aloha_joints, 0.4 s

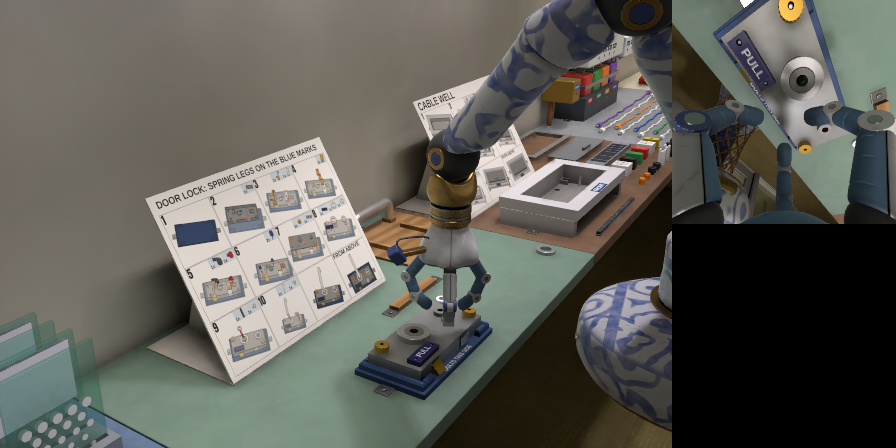R joints -59 35 -54 125 45 41 43, 419 88 895, 1 0 -100, 36 -93 0, 47, tips 0 -32 133, 27 16 133, -27 16 133. Torso joints 548. Base. Camera 136 1042 1426, 41 -84 -36, -90 -43 -2
[-1.025, 0.609, -0.936, 2.186, 0.783, 0.714, 0.748, 0.33, 0.000, -0.032, 0.133, 0.027, 0.016, 0.133, -0.027, 0.016, 0.133, 0.548, 0.000, 0.000, 0.000]

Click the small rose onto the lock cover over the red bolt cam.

[-0.725, 0.557, -0.919, 2.278, 0.773, 0.645, 0.429, 0.34, 0.000, -0.032, 0.133, 0.028, 0.016, 0.133, -0.027, 0.016, 0.133, 0.549, 0.000, 0.000, 0.000]
